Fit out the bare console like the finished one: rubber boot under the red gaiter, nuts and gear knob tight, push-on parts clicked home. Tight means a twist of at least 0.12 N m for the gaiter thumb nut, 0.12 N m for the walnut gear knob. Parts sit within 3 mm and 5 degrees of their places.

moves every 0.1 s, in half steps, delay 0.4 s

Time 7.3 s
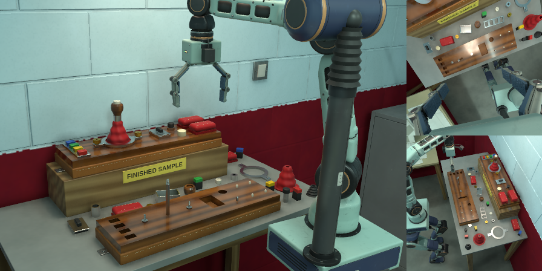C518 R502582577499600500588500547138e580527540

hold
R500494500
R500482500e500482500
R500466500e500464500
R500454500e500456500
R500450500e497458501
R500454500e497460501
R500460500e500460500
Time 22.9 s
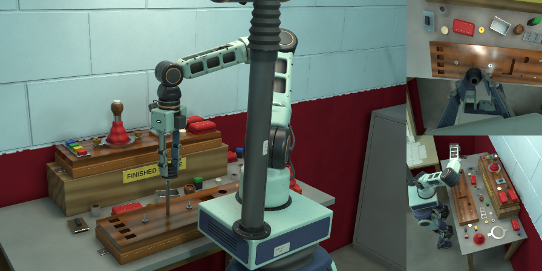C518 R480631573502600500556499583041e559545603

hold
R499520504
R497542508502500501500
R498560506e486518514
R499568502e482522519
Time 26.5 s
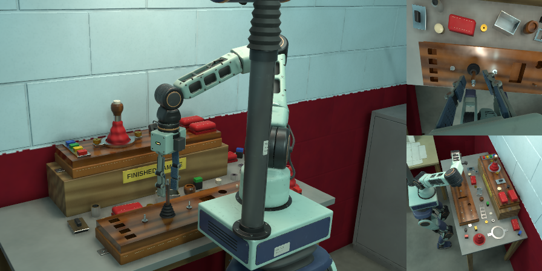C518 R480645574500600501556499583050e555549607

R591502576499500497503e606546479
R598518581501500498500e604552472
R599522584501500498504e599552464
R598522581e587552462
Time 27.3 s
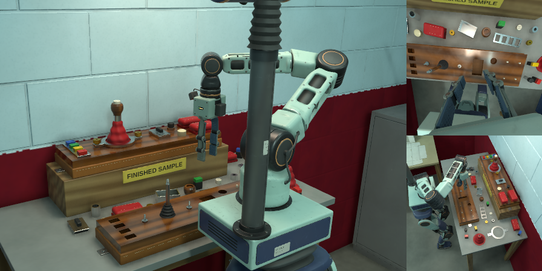C518 R511628600499600500556501583055e597558594

R599522584501500496504e537536469
R600522582e529532474
R600524582e523528479
R599524584e519528484
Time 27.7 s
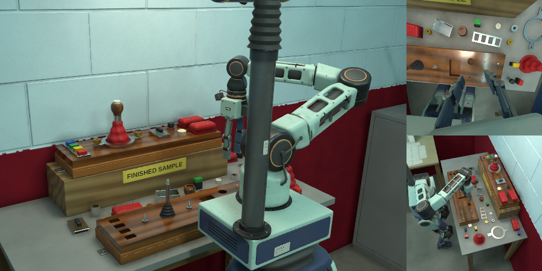C518 R532633618499600500556501583057e613569585

R597526583e511526493
R600530582e507524498
R597534578e503524503
R593542577e498526512
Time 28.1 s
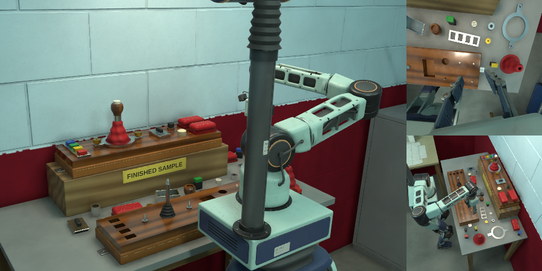C518 R554637635500600500556501583061e620577579

R583552569e497530514
R562556553e497534514
R541556534
R519542518
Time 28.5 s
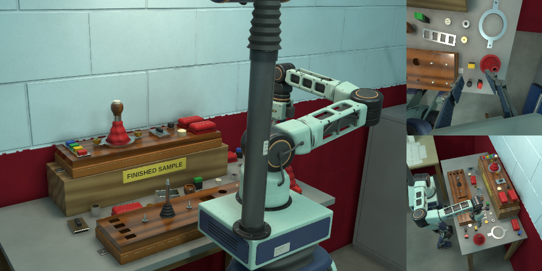C518 R575644652500600500556501583061e621582578

R506528507
hold
R500504500500502500500
hold
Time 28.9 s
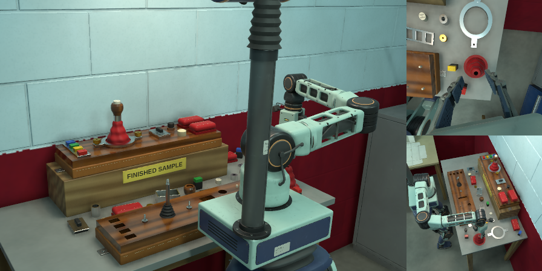C518 R587654662500600500556500583061e620589581

hold
hold
R500514500
R502530501
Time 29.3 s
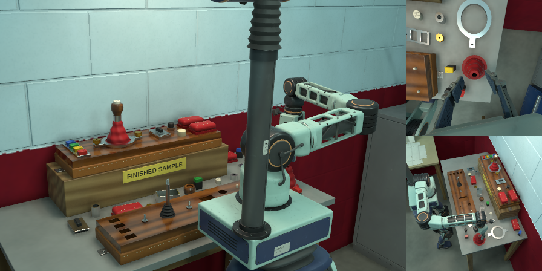C518 R587657663500600500556500583061e620590582

R502540501
R500540500e502526501
R500532500
R500522500
R500510500
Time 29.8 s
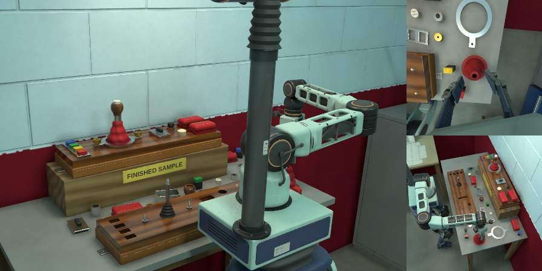C518 R587660663500600500556500583061e621591582

hold
R500500500500498500481
R500500500
hold
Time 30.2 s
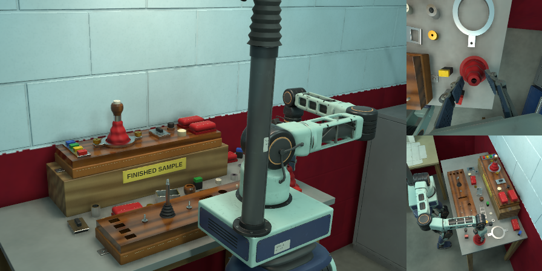C518 R587667663500600500556500583061e621595582

hold
hold
hold
R498478499500500500495
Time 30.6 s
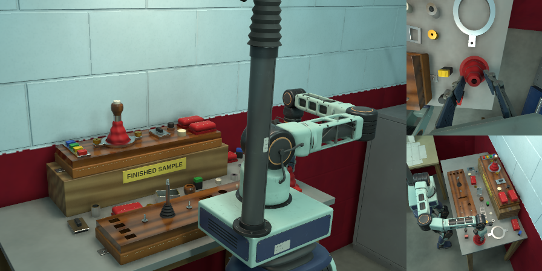C518 R587667663500600500556500583049e621596582

R493452495
R478428479e502464494
R456416463e505460487
R433418445e502456488
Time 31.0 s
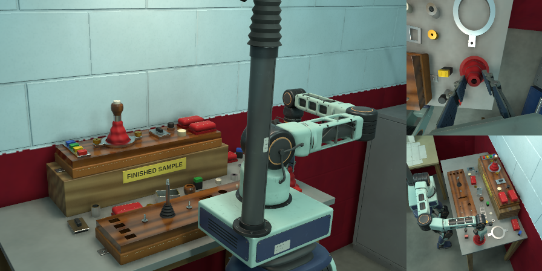C518 R587667663500600500556500583045e621596582

R419432432e502462488
R409446424e502468490
R406456420e497472497
R400464418e489472507
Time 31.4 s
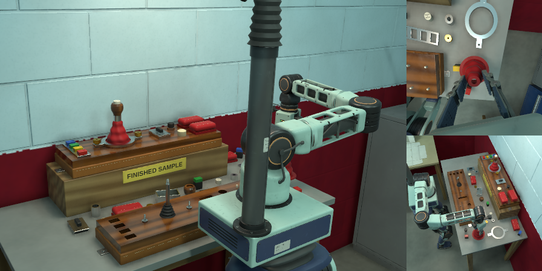C518 R580651657500600501556499583045e621588580

R400470418e484472513
R399472416e480470520
R401470416e473468526
R398470418e464464534
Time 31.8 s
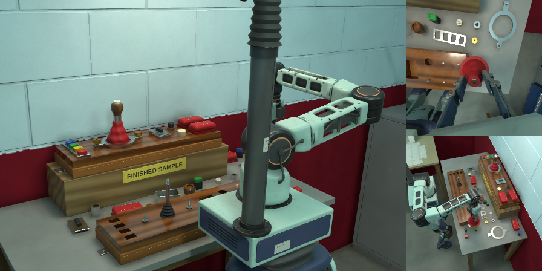C518 R560640640501600501556499583045e622580578

R398472418e456462539
R398472418e445458544
R400472418e437456545
R399472416e426452545
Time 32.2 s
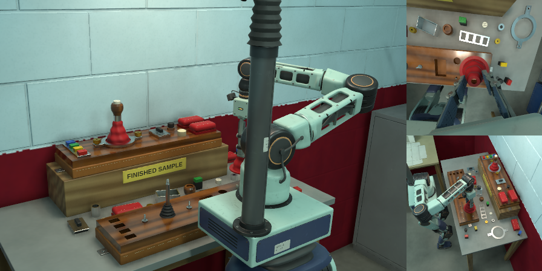C518 R539633622501600501556499583045e617573582

R399470416e416448543
R398470418e406446540
R398474418e398446533
R400476418e393448524
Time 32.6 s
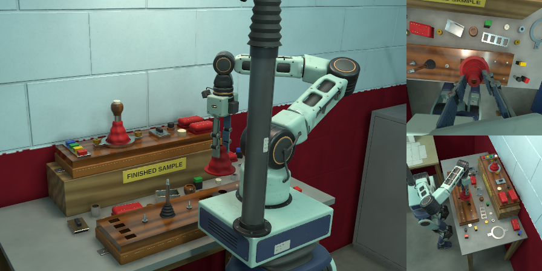C518 R517627604501600501556499583045e605563591

R405478422e394452514
R422486435e410462507
R440494450e430474504
R464504472
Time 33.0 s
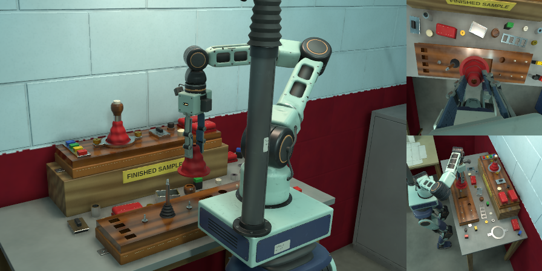C518 R496621587501600501556498583045e585550599

R483510487
R495508496
hold
hold
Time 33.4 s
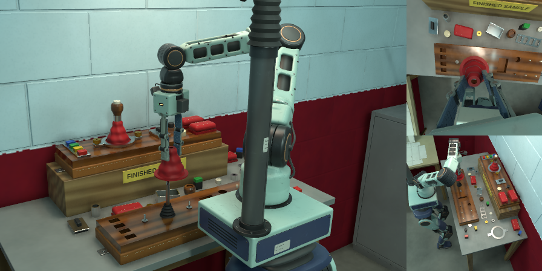C518 R480619574501600501556499583045e564541600

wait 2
R497522501e497516503
R497544501
R497560501
R499566502
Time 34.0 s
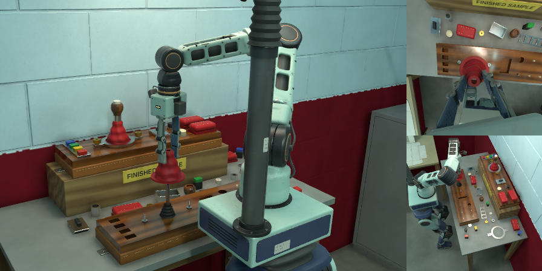C518 R479621573500600500556500583045e562541601

R500572500e482518519
R500572500e480522520
R500572500e477520517
R500566500e477518515
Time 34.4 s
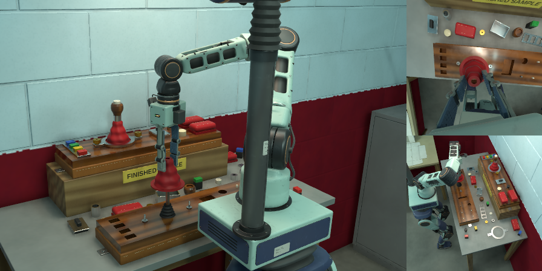C518 R479629573500600500556500583045e560544602

R500548500
R500530500
R500516500
hold
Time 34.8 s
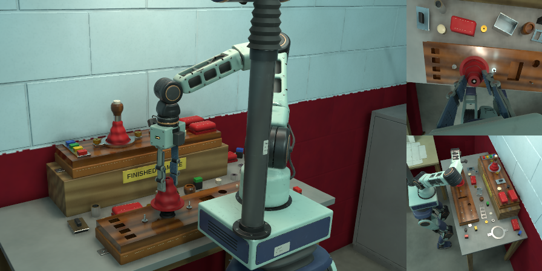C518 R479645573500600500556499583045e555548606

hold
R500500500
hold
hold
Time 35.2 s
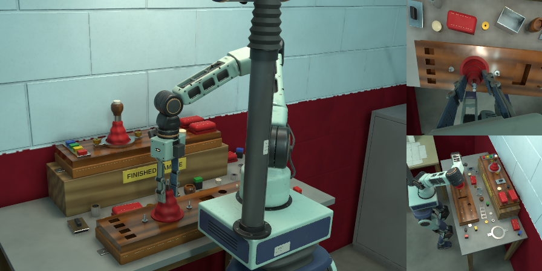C518 R479652573500600500556500583045e553549608

hold
R500500500500500500510
hold
hold
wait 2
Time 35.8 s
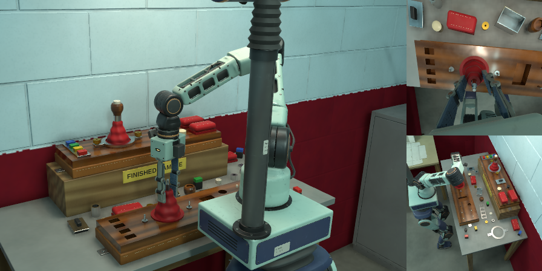C518 R479652573500600500556500583045e553549607

R498484499
R500462500
R504432506e532482484
R511410517e547482481
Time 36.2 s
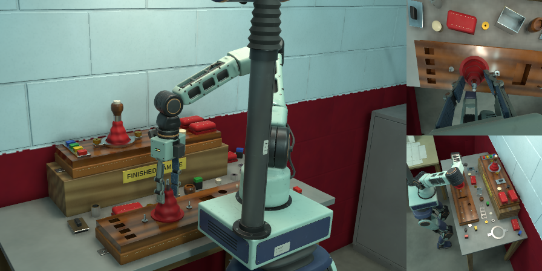C518 R479652573500600500556500583055e553549607

R527420542498502499500e566494482
R545448568498504499503e582510486
R560486591501506498500e587526490
R566518603501508498513e584536491
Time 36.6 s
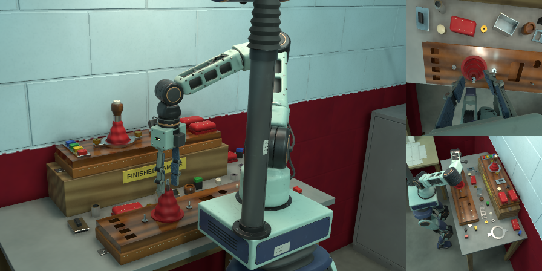C518 R479642574500600501556500583055e556547605

R569534609501508498500e578540491
R570536609501508498518e570540490
R571536607503510499500e562538487
R569538607503510499524e554534486
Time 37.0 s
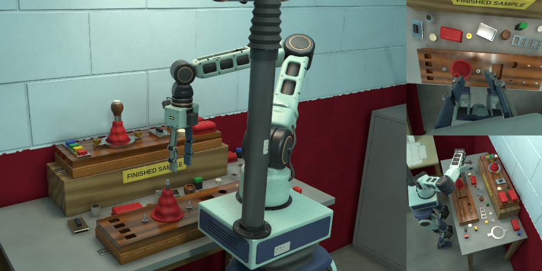C518 R490633590500600500559500581060e574548602

R569538607503510499500e545534489
R569536607503512499526e535532492
R570538609503512499500e527532495
R569538609503512499519e521534501
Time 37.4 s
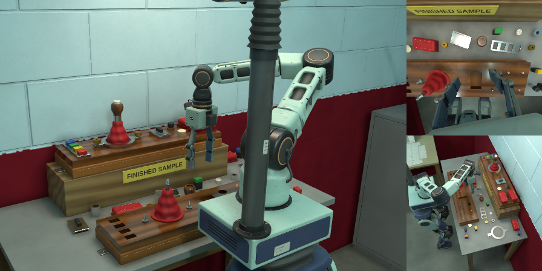C518 R505641613500600499564500577084e589558600

R569538607503512499500e513534505
R569538607503510499514e507536509
R569538607503510499500e499536515
R569538609503510499503e493538519
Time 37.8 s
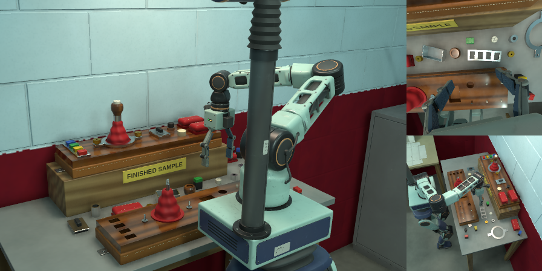C518 R520649636500600499570501571115e598566598

R569538609503510499500e485538522
R569540607503510499500e477540528
R566542603503508499500e469540531
R565542601503506499500e462542533
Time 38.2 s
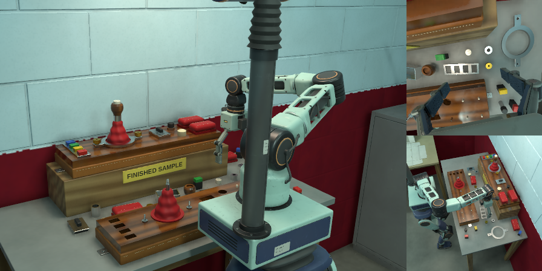C518 R536657659500600499576501566134e599574600

R555540587503506499500e462544528
R543536567
R525528543
R511522521
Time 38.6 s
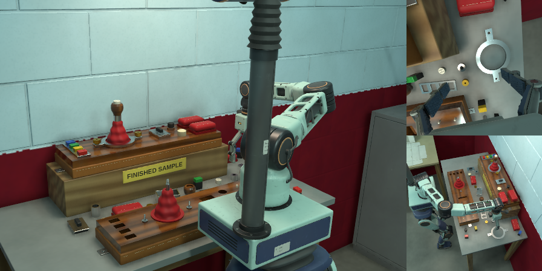C518 R550665682500600499579501561134e594583606

R504514508
hold
hold
hold
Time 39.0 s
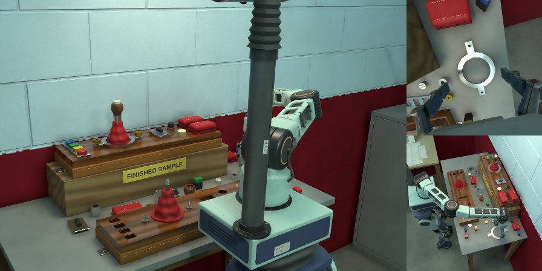C518 R559672694499600499581501559134e586591612

hold
R500514504
R500528504
R500540504
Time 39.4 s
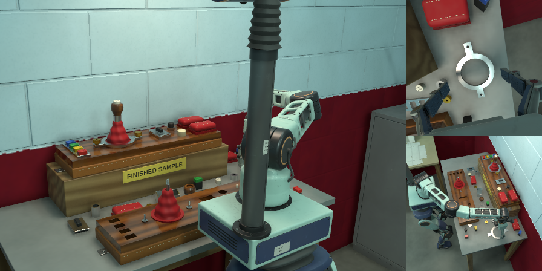C518 R559673695500600500581500559134e586592612

R501542503501500498500
R500532500
R500520500
hold
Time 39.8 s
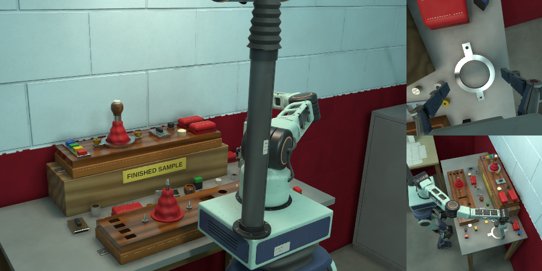C518 R559677696500600500581500559134e585593613

R500502500
R500500500500500500474
hold
hold
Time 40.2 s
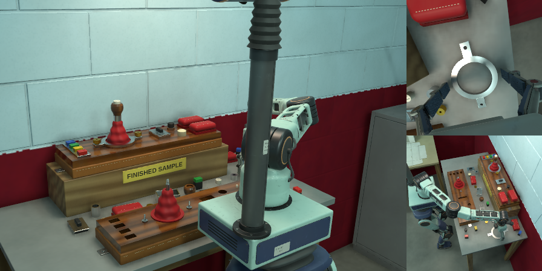C518 R559683696501600500581499559134e584597613

hold
hold
hold
hold
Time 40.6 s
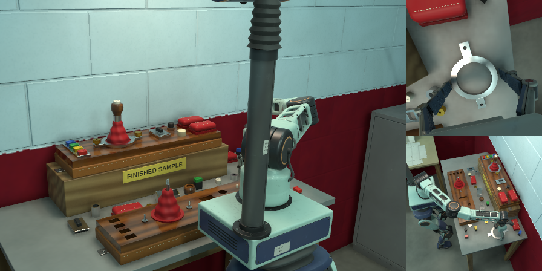C518 R559683696501600500581499559121e584597613

hold
hold
hold
R498478499e506494496
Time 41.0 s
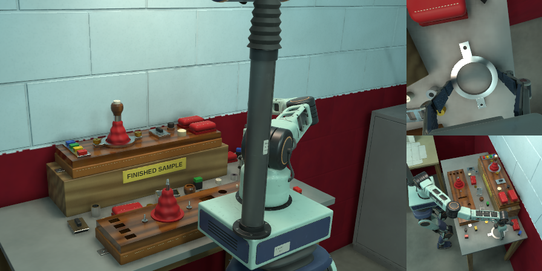C518 R559683696501600500581499559117e584597613

R499452497
R496422492500498500500
R489402483500496500500
R479390465500492500500e527438478
R469392446499488502500e535438470
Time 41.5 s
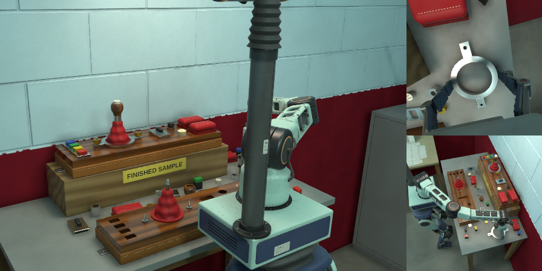C518 R559680696501600500581499559117e584596613

R462408424499482502500e538440465
R455426409497476501500e541446458
R452446395498468499500e541458458
R450462388497464501500
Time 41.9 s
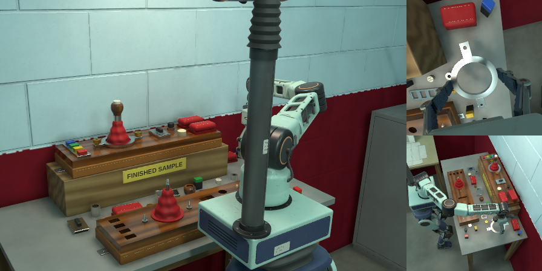C518 R555659690501600501578498563117e589585610

R451478386497462501500
R449486383496458500500e527480467
R448490382496454500500e522490476
R444490386497452501500e513490481
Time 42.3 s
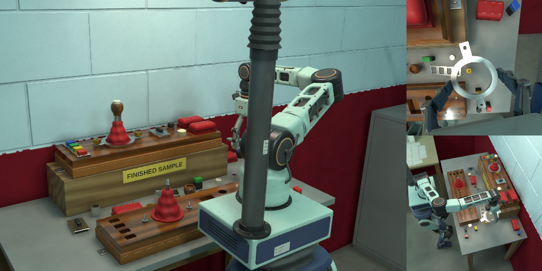C518 R546644669501600502564498577117e598572601

R437490387497452501500e503490491
R432490390497450501500e493492502
R426488394497450501500e479492516
R420488398497452501500e464492527
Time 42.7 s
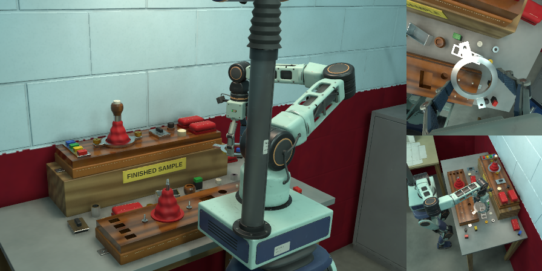C518 R535641644501600501536498593117e605567593

R415490400497452501500e450492537
R412490403497452501500e437490543
R409490405497456501500e423488548
R409492405497458501500e412488548
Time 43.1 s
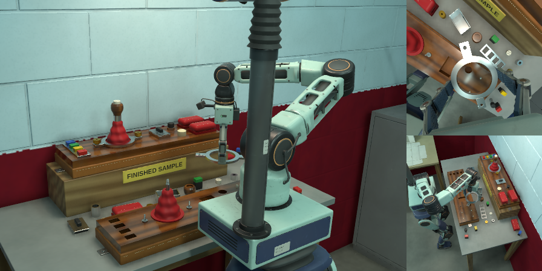C518 R520639620501600501500499600117e603564592

R411492405497462501500e400486544
R414492404497466501500e394484538
R423496410497472501500e398484528
R436502419497478501500e407488521
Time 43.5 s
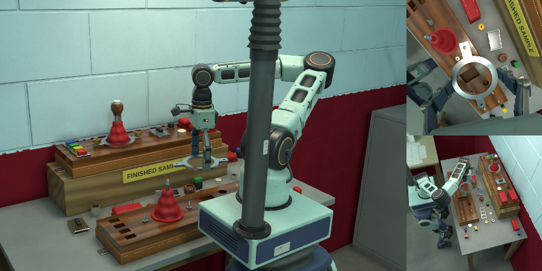C518 R501637600502600501467499594117e590561601

R457516444497486503500
R476532468497492503500
R490558488
R495582496e475528516
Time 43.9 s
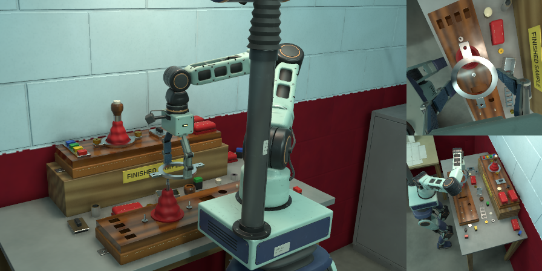C518 R484636580502600501445500584117e567556609

R496584499e476534519
R498572499e479532516
R501548498e486522510
R502526501e492512504
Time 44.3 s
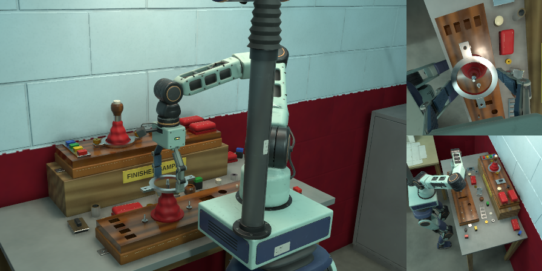C518 R479646574501600500441501581117e556557611

R502510501e496506500
R500502500
hold
hold
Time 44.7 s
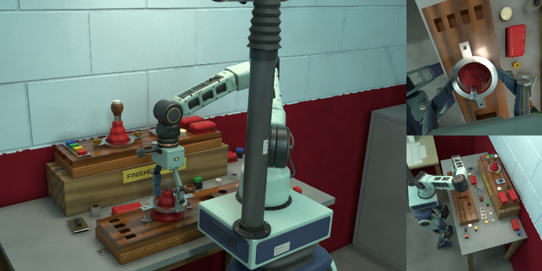C518 R479660573501600500441500581117e552564615

hold
R500500500
R498504499
R499508497
R499510497502498501500
R500510500
R499508502500500500500
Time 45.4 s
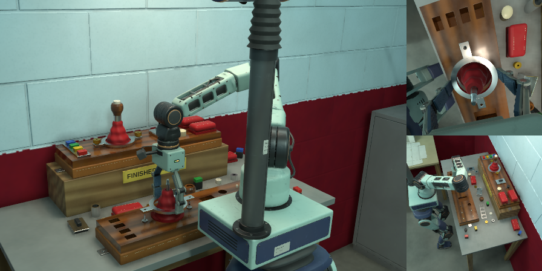C518 R479661574501600500441500581117e551564615

R500508500
R500510500
R500510500
R500510500
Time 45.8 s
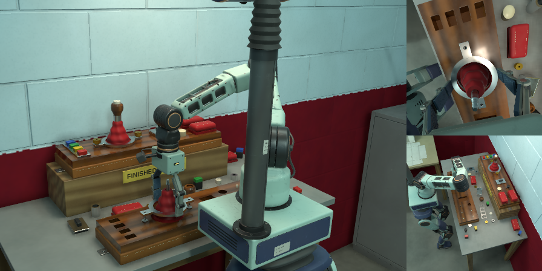C518 R479663573500600501440499580117e550565616

R500508500
R500510500
R500510500
R500508500
